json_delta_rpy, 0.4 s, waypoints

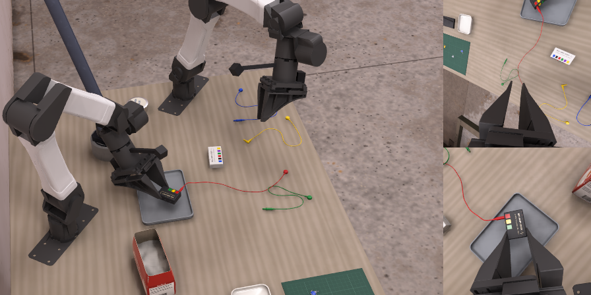R 220 -112 42, 51 -3 -86, -2 -100 3, 34. L 394 84 194, 8 -41 -91, -66 66 -36, 20. Camera 908 -1196 1311, -33 67 -66, 90 44 0

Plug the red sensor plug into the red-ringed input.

{"right": {"rotation": {"roll": 0.0, "pitch": -0.1, "yaw": 0.0}, "grip": 0.32}, "left": {"rotation": {"roll": 0.0, "pitch": -0.1, "yaw": 0.0}}}
